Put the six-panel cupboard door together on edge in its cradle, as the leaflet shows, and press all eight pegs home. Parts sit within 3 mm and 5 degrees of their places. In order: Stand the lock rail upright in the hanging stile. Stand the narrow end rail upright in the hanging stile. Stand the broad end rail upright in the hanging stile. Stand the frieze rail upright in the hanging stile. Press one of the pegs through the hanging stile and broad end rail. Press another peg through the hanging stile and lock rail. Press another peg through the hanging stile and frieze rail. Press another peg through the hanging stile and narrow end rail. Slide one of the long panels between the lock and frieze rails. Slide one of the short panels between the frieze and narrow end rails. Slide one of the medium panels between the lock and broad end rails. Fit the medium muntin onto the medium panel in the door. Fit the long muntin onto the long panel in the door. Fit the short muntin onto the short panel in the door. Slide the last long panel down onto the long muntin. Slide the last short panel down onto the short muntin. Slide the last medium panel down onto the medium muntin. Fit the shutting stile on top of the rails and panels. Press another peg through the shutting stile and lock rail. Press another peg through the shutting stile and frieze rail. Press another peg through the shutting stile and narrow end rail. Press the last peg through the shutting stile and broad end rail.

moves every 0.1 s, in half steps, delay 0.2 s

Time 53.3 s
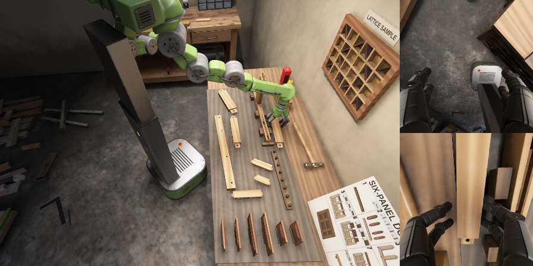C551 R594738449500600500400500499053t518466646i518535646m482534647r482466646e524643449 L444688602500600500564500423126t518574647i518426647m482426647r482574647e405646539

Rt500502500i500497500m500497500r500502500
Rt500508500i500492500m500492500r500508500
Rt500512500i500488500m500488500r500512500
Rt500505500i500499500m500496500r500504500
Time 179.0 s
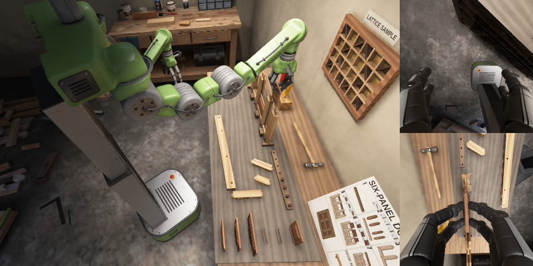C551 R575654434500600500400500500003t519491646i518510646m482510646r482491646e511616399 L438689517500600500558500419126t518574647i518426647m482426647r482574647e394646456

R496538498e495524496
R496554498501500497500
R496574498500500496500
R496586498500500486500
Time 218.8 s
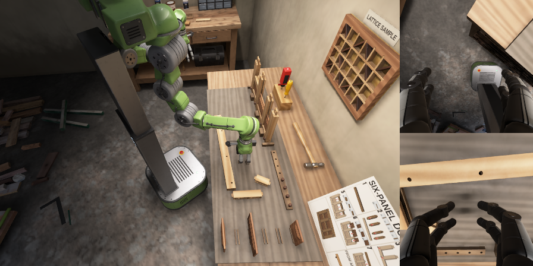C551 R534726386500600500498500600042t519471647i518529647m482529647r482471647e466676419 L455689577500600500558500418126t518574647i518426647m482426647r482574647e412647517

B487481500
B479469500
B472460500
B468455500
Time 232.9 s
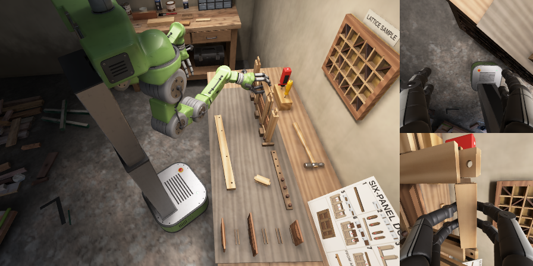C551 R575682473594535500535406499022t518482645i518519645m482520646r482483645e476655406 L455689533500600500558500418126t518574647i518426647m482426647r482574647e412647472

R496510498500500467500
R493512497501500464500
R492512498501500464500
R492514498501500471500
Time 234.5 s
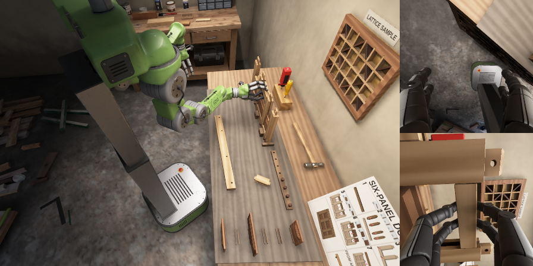C551 R574693473600498500498400498022t519482646i518519645m482520646r482482645e476664410 L455688533500600500558500418126t518574647i518426647m482426647r482574647e412647472

R498528497t500519492i499471487m499470486r499526488
R498512497t500507498i500489497m500489497r500509497
Rt500499500i500500501m500501500r500499500
Rt500499500i500501500r500499500
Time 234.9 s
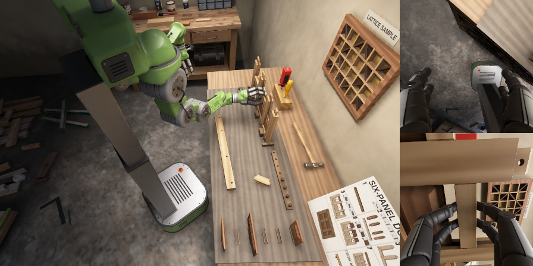C551 R574702472600498500498400498022t518482646i518519645m482520646r482482645e479664414 L456689533500600500558500418126t518574647i518426647m482426647r482574647e412647472

Rt500499500i500502500m500502500r500499500
Rt500499500i500502500m500502500r500498500
Rt500498500i500502500r500498500
Rt500498499i500502499m500502499
Ri500501499m500501500r500498500
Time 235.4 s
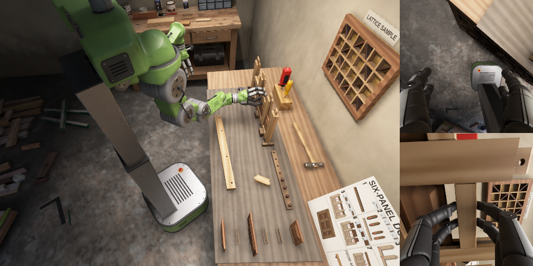C551 R574702472600498500498400498027t518479646i518522646m482523646r482480646e479664414 L455688533500600500558500418126t518574647i518426647m482426647r482574647e412647472

Rr500498500
R499498498501500502500i500499500m500499500r500498500
R496496498500500514500t500501500
R493494497500500526500
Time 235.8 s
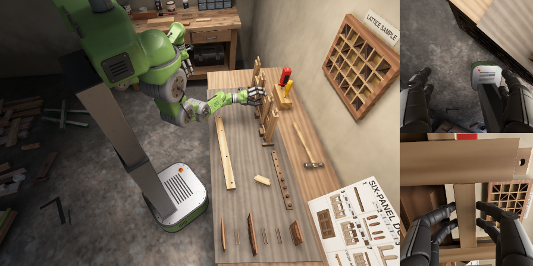C551 R574702473600498500498400498031t518477645i518524645m482525646r482479646e479664414 L455689533500600500558500418126t518574647i518426647m482426647r482574647e412647472

R491492496500500531500
R491494496500500531500
R493498497500500526500r500501500
R494504499501500521500
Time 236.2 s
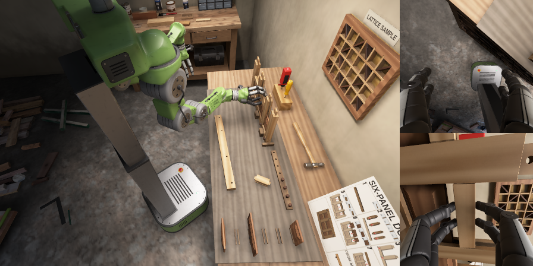C551 R573702472599514500514401499031t518476646i518523646m482524646r482476646e476663410 L456689533500600500558500418126t518574647i518426647m482426647r482574647e412647472

R497514499r500502500
R499520498500500504500t500502500
R499522498r500503499
R499518498
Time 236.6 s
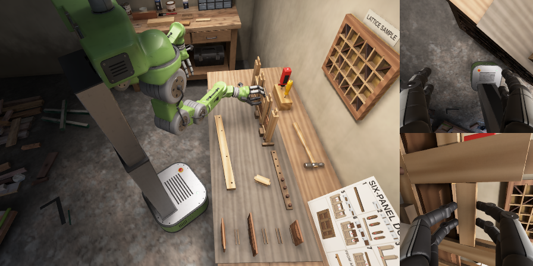C551 R572704472596529500529404498031t518477646i518524646m482524646r482476646e476661408 L455688533500600500558500418126t518574647i518426647m482426647r482574647e412647472

R499514498
R499510498
hold
Rt501500500m500498500r500502500
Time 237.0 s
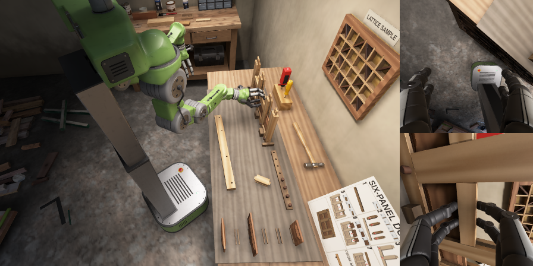C551 R572708473596529500529404498031t518478646i518524646m482525646r482477646e476662409 L456689533500600500558500418126t518574647i518426647m482426647r482574647e412647472

Ri500497500m500497500
Ri500497499
R498500497t500498500i500499500m500499500r500498500
R495498496t500495500i500502499m500501499r500495500
R491496496501500502500t499494501i500503500m500502500r500493501
R475492494502504503500i500503500m500503500
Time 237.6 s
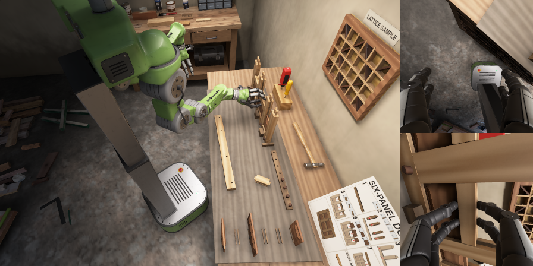C551 R571709473596529500529404498032t519477646i518525646m482526647r482478646e477662410 L455689533500600500558500418126t518574647i518426647m482426647r482574647e412647472

R458492489503508505500
R447496472508518509500i500502501
R445502450516532514500
R457510423522544517500
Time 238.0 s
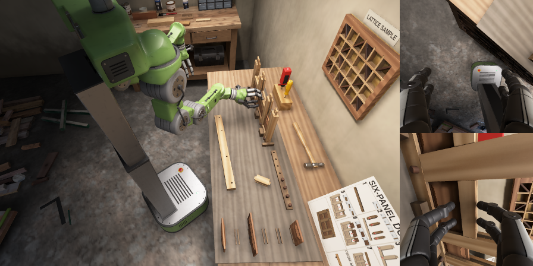C551 R566708471595532498532405496040t518471647i518528646m482528646r482472647e474662408 L456689533500600500558500418126t518574647i518426647m482426647r482574647e412647472

R472518402527552521500
R487524393530554521500
R497524391532556520500
R501520393533556519500
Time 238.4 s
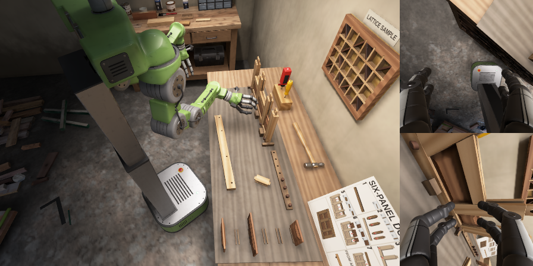C551 R556710455586546477539413471042t518471647i518529647m482529646r482471647e471662402 L455689533500600500558500418126t518574647i518426647m482426647r482574647e412647472

R503516399535554518500
R503514404536554520500
R505510407536554520500
R506508411537554517500
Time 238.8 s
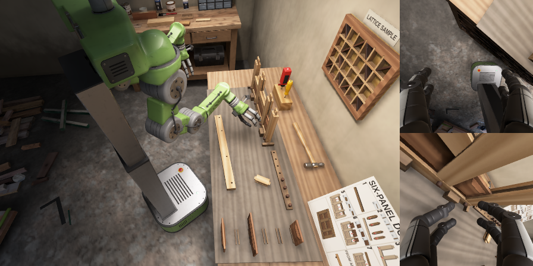C551 R556716432565565461532430436042t518471647i518529647m482529646r482471647e471662395 L456689533500600500558500418126t518574647i518426647m482426647r482574647e412647472

R505508414537552517500
R505506417538550519500
R502506421538550519500
R503504422538550519500
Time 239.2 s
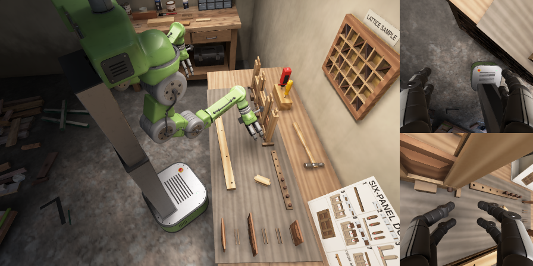C551 R556719413538584462509456411042t518471647i518529647m482529646r482471647e472661389 L455689533500600500558500418126t518574647i518426647m482426647r482574647e412647472

R503504422538548519500
R503504418537546517500
R501506412534542516500
R500508398526532512500
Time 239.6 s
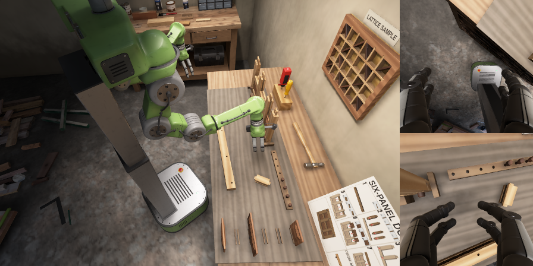C551 R556721396513597480478483404042t518471647i518529647m482529646r482471647e475660384 L456688532500600500558500418126t518574647i518426647m482426647r482574647e412647472

R499508390517522508500
R497512391508512505500
R498516400
R498514426
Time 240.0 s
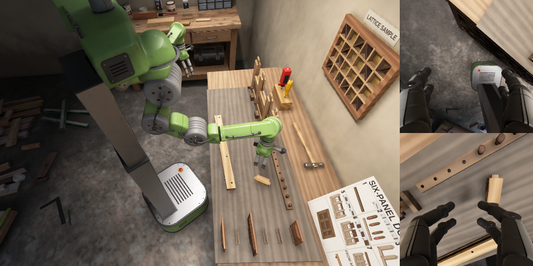C551 R557723375501600500455500411042t518471647i518529647m482529646r482471647e479659377 L456688532500600500558500418126t518574647i518426647m482426647r482574647e412647472

R498512452
R498506478
hold
hold
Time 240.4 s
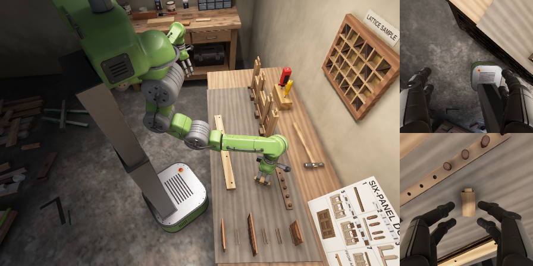C551 R556726358500600501454501411042t518471647i518529647m482529646r482471647e481660373 L456688532500600500558500418126t518574647i518426647m482426647r482574647e412647472

hold
R497500499
hold
R497508499
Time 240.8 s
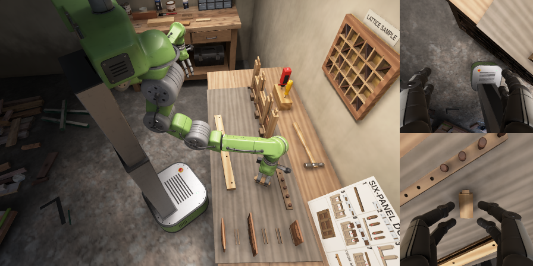C551 R557726358500600500454500411042t518471647i518529647m482529646r482471647e481660373 L456688532500600500558500418126t518574647i518426647m482426647r482574647e412647472

R498522501
R498536501
R498546501
R498544501
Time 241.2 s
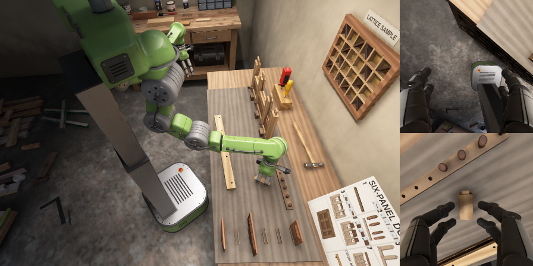C551 R556729358500600500454500411042t518471647i518529647m482529646r482471647e481661373 L456688532500600500558500418126t518574647i518426647m482426647r482574647e412647472

R498532501
R499516498
hold
hold
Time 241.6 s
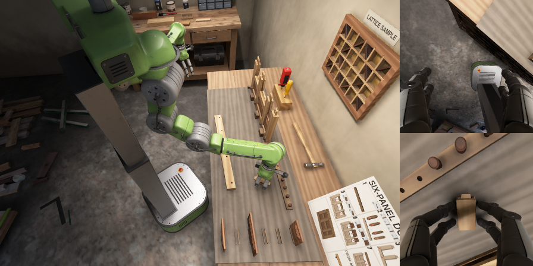C551 R557738358500600500454500411042t518471647i518529647m482529646r482471647e482663373 L456688532500600500558500418126t518574647i518426647m482426647r482574647e412647472

hold
Rt500506500i500494500m500495500r500506500
Rt500512500i500488500m500489500r500511500
Rt500509500i500491500m500492500r500508500
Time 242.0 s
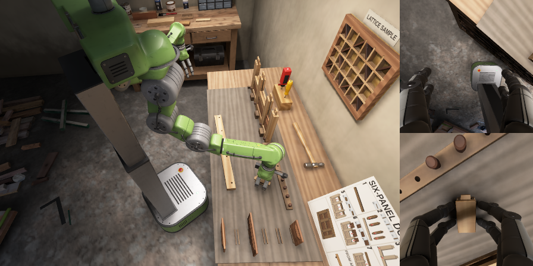C551 R556738358500600500454500411042t518471647i518529647m482529646r482471647e482663373 L456688532500600500558500418126t518574647i518426647m482426647r482574647e412647472

Rt500508498i500488497m500489497r500511497
Rt500505497i500491496m500492497r500507497
Rt500506497i500490496m500492497r500508497
Rt500507497m500491497r500508497
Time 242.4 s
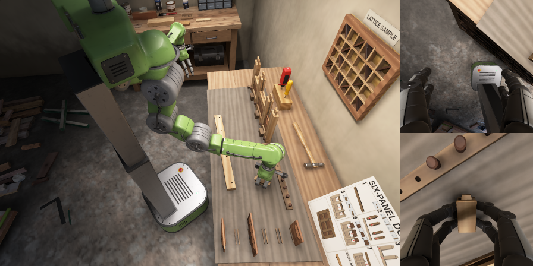C551 R557738358500600500454500411026t518480647i518521647m482521646r482480646e482663373 L456688532500600500558500418126t518574647i518426647m482426647r482574647e412647472

Ri500490497m500490497r500510497
Rt500508497i500488496m500489496r500511496
Rt500509497i500487496m500488496r500512496
Rt500510496i500485495m500486495r500514495
R498496501
R497490499t500512496i500483494m500484494r500516495
R498474501t500512496i500482493m500482494r500517494
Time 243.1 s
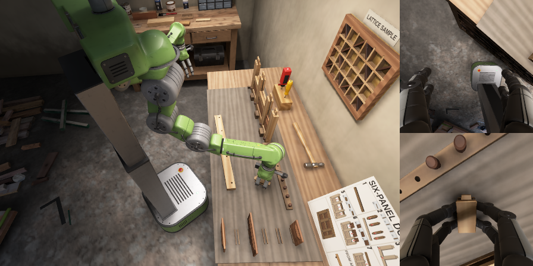C551 R556738358500600500454500411024t518480646i518520646m482520646r482481645e482663373 L456688532500600500558500418126t518574647i518426647m482426647r482574647e412647472

R501456506t500513495i500480492m500481492r500518493
R511436517501506497500
R519422530503512493500t500515494i500478491m500479491r500520492
R528414544505522490500i500477491m500478491r500521492
